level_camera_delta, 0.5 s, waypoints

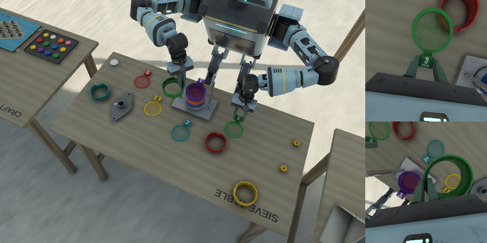R 4 1005 827, 11 97 -24, -91 0 -42, 9. L 289 1162 738, -11 97 -24, -91 0 42, 35. Base. Camera 1241, 0 85 52, 100 -1 0

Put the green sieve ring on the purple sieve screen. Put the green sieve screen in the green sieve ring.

R594555545500500500491 L500500500500500500490
